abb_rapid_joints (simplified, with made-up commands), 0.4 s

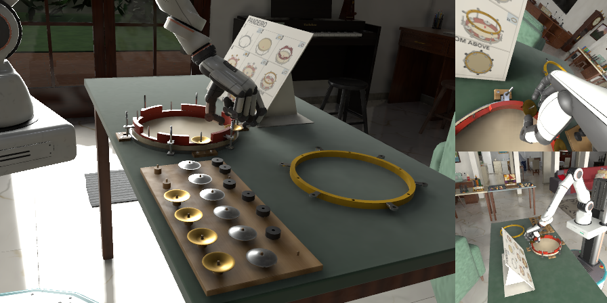R joints 0 25 120 -79 36 105, 611 -96 30, 0 0 -100, 59 -81 0, 28, tips 23 32 155, 24 101 156, 9 62 105, -14 58 91, -30 56 81. Torso joints 489. Base. Camera -146 -936 426, 61 69 -38, 76 -64 6
MoveAbsJ [0.2,24.9,119.7,-79.4,35.8,105.5], v10, fine, tool0;
g_MoveTo 27.8;
Set_thumb [23.0,32.1,154.6];
Set_index [23.5,100.6,156.5];
Set_middle [8.7,61.8,104.8];
Set_ring [-14.0,57.8,90.7];
Set_little [-30.5,56.4,81.2];
Set_torso [489.0];
Set_base [0.0,0.0,0.0];

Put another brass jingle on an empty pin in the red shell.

MoveAbsJ [1.1,16.5,121.7,-70.9,42.3,95.9], v200, fine, tool0;
g_MoveTo 27.7;
Set_thumb [22.9,32.2,154.6];
Set_index [23.3,100.3,156.3];
Set_middle [8.7,61.9,104.7];
Set_ring [-14.0,56.8,94.1];
Set_little [-30.2,55.8,84.1];
Set_base [0.1,-0.1,0.0];
